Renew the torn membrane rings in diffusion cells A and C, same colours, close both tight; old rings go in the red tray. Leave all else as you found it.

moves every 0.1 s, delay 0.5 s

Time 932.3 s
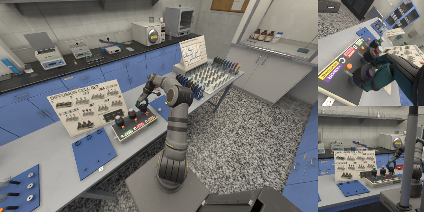C548 R469646378500600501434501425046t513509605i518569605m504568605e515582329

hold
R501499500500499500500
hold
Rt503520497m500493499
hold
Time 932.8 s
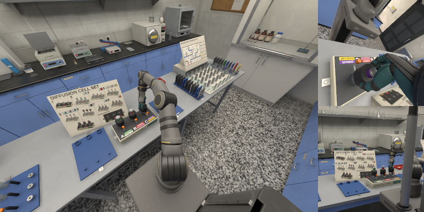C548 R470646377500600500481500402046t512510604i518570605m504569605e505591334

R501495500
R501489500
R501483500500505500500
R501480500500512500500
R501483500500528500500
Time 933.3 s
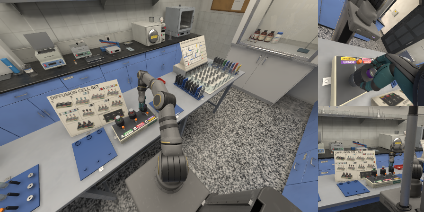C548 R470646377500600500483500401046t512510605i518570605m503569605e505591334

R501489500500547500500
R500495500499561501500
R500497500499569501500
R501494500499562501500
R501488500499548500500
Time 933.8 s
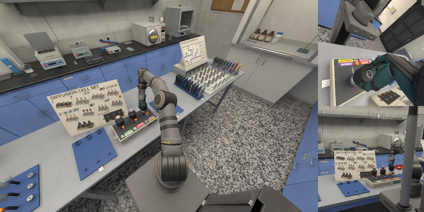C548 R470640377500600500471500404046t513510605i518570605m503569605e508588333

R504478501500535500500
R507468502500527500500
R521469506500524501500
R539479512500523501500
R554493516500523500500
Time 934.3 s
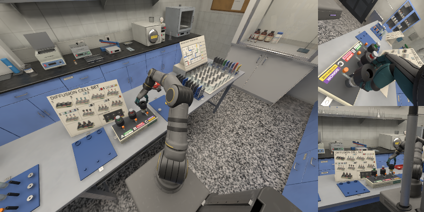C548 R470637377500600500408500462046t513510605i518570605m503569605e520571321

R562504519500523500500
R563512519500523500500
R563518518500523500500
R560524518500523500500
R557531517500523500500
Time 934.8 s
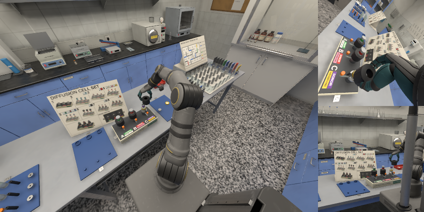C548 R483628381500600500400500496046t513510605i518570605m503569605e523564311

R552538515500523500500
R546545513500523499500
R538551511500523499500
R528554508500523499500
R519552505500523499500
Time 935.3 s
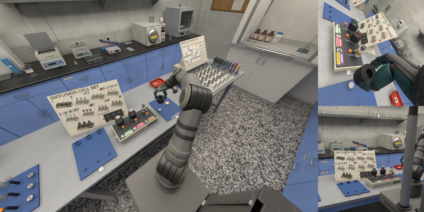C548 R508637389499600500404499529046t513510605i518570605m503569605e530565310

R511546503500523499500
R504536502500523500500
R501527501500523500500
R499517500500519500500
hold
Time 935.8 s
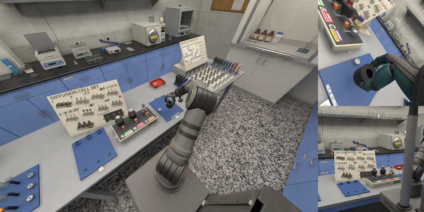C548 R521658393499600500419500559046t513510605i518570605m503569605e536570314

Rt503520496i499486498
hold
hold
Rt501515498i499490499m500495499
R500500500500499500500t500504500i500497500m500499500
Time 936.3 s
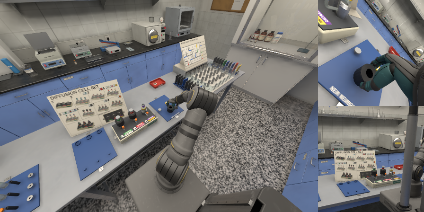C548 R522667393499600499436500577046t513510605i518570605m503569605e537571315

R500500500500498500500t499499500i500501500m500501500
Rt499499500i500501500m500502500
R500500501500498499500t499499500i500502500m500502500
R500499501500497499500t500498500i500502500m500503500
R500494500500494500500t500495500i500505500m500505500
R499487500500490500500i500504500m500504500
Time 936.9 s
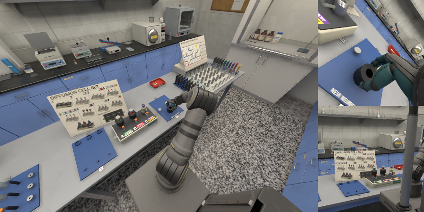C548 R522668393499600500437500577048t514509604i518570605m503569605e537571315

R499476500500487500500t500497500i500501500
R497465500500486500500
R490455497500486500500
R482449495500486500500
R470450491500485500500
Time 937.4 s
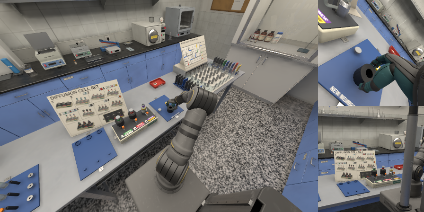C548 R522666393500600500432500573058t513505605i518576605m503574605e537572315

R460454488500485500500
R451462485500485500500
R445468484499486500500
R441476483499486501500
R439481482499485501500
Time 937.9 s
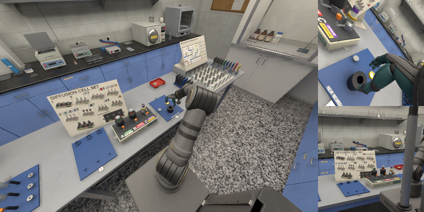C548 R518651392500600500420500559059t513504604i518575605m503575605e533566310

R439487482500485501500
R438491481500485500500
R442496483500486500500
R448500485500486500500
R462506489500486500500
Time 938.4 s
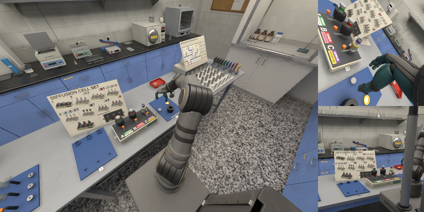C548 R498636386500600500409500541059t513504604i518575605m503575605e525560305

R475509493500486501500
R488508496500490501500
hold
R498501500500498500500
hold
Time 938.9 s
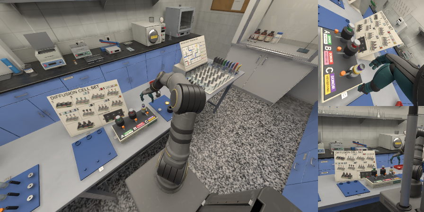C548 R473634378500600500402500520059t513504604i518575605m503575605e519559306

R500500501
hold
R500502501t500505500i500495500m500495500
R500507501
R499511501t499505500i500495500m500495500
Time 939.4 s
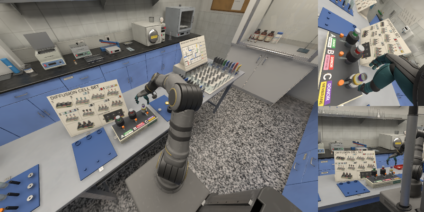C548 R470636377499600500401499511059t513504604i518575605m503575605e519561308

R500513501t499505500i500495500m500495500
R500512500t500504500i500495500m500495500
R500510500t500504500i500495500m500495500
R500508500t500504500i500495500m500495500
Rt500504500i500495500m500494500
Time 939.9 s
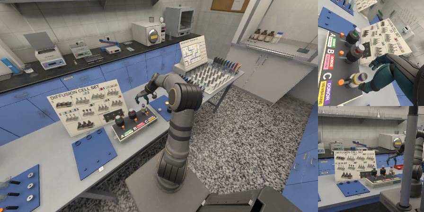C548 R470638377500600500401500511050t513508605i518570605m503570605e519562309

R500503501t500504500i500495500m500495500
Rt500504500i500495500m500494500
Rt500504500i500495500m500494500
Rt500504500i500495500m500494500
Rt500505500i500495500m500494500
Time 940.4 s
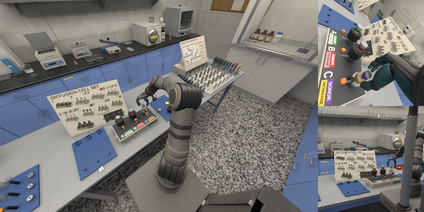C548 R470642377500600500401500511037t513513605i518563605m503563605e520563310

Rt500505500i500495500m500494500
Rt500505500i500495500m500494500
Rt500505500i500494500m500494500
Rt500501500i500499500m500494500
Rt500504499i500497499m500499499
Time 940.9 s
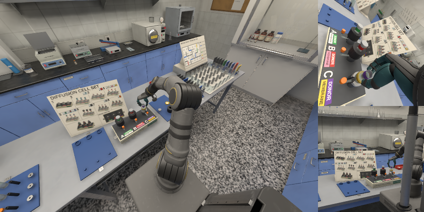C548 R470642377500600500401500511022t513520605i518555605m503553606e520563311

Rt501510497i499495498m501498498
Rt501514496i499492497m501497497
R500499500500501500500
R500493500500505500500t500513497i500491497m500495498
R503487500500511500500
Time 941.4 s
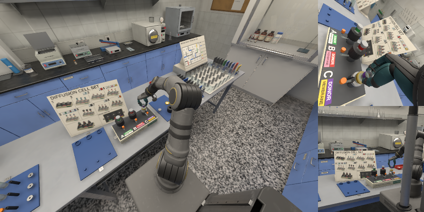C548 R470642377500600500401500511016t513521605i518552606m503548606e520563311

R516485502500515500500
R532488503500516500500t501513496
R549495505500517500500t501514496i499491497
R559504506500517500500m500494498
R562513506499517500500
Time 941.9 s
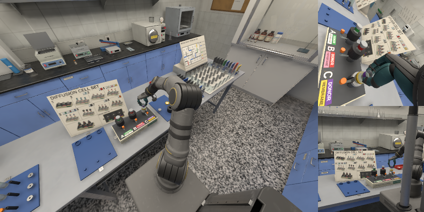C548 R470641377500600500401500515014t513523604i518551605m503549605e520562309

R562521506499517500500
R558531506499517499500
R552539506500517499500e523509507
R541546504500517499500
R531549503500517500500
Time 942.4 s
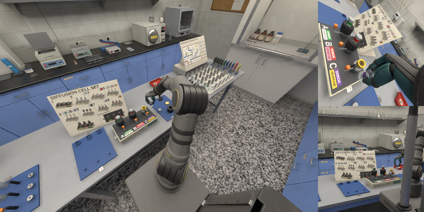C548 R491640380499600500409499541014t513524604i518551605m503549606e522558302

R518546501500517500500
R510541501500517499500
R504532500500517499500
R502523500500516499500
R501513500500512500500
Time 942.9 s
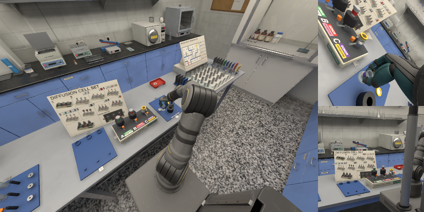C548 R509658382499600500421500562014t513524604i518551605m503549606e531562306

hold
hold
R499500500
hold
hold
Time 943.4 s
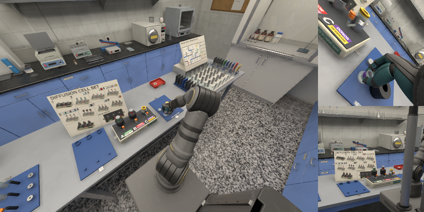C548 R511669382500600499436500577013t513524604i518551605m503549606e535566309

hold
Rt501511497i499493498m501496498
R500500501500499500500t500504499i500498499m500499499
R500500501500498500500t500499500i500501500m500501500
Rt500499500i500501500m500501500
R499500500500498500500t500498500i500502500m500502500
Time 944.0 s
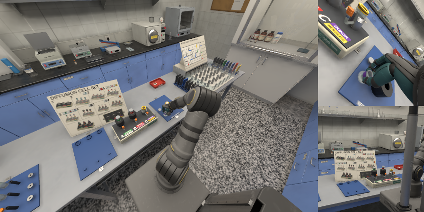C548 R511669382499600500437500578014t513524604i518551605m503549606e535566309

R499498500500497500500t500498500i500502500m500503500
R499493500500492500500t500495500i500506500m500507500
R499486501500487500500t500490500i500511500m500513500
R499474500500484500500t500486500i500515500m500516500
R496464500500482500500t500484500i500517500m501517500
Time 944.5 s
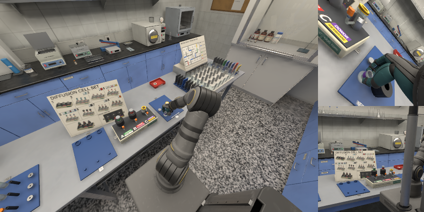C548 R511669382499600500436500577018t513521605i518553606m503550606e536566309

R484455498500482500500t500490500m501513500
R470453497500481500500t500495500
R455457495500481500500
R445463495500481500500
R439472494500481500500
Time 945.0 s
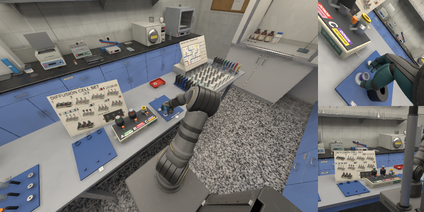C548 R511662382499600500424500565047t513508605i518568606m503567606e533564308

R436478494500482500500
R438485493500482500500
R442491494500481500500
R455498495500481500500
R468502497500482500500
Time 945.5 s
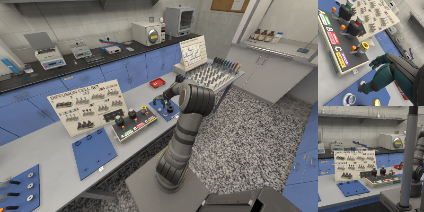C548 R493645380500600500409500542059t513503605i518575606m504575606e525560304

R482503498500488501500
R491502500500493501500
R497501500
hold
hold
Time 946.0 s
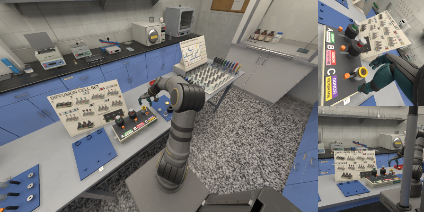C548 R472642377500600500401500516059t513503605i518575606m504575606e521561309

R501506501t500502500i500498500m500497500
R501512501t500504500i500496500m500495500
R501515501
R500515501t500504500i500496500m500495500
R500511500t500504500i500496500m500494500
R500508500i500496500m500494500
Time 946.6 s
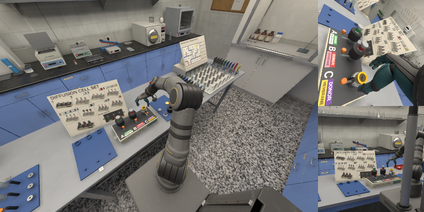C548 R470642377500600500401500510059t513503605i518575606m504575606e521563311

Rt500504500i500495500m500494500
Rt500504500i500495500m500494500
Rt500504500i500495500m500494500
Rt500504500i500494500m500494500
Rt500504500i500494500m500494500
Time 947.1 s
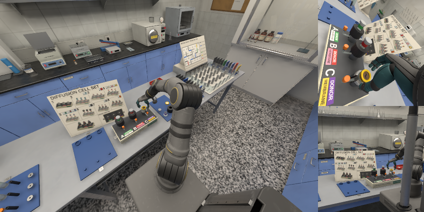C548 R470648377499600500401499510046t513509605i518569606m504566606e521565313

Rt500505500i500494500m500493500
Rt500505500i500494500m500498499
Rt500501500i500498500m500498499
Rt500506499i500496499m500496498
Rt501511498i499493498m500494498
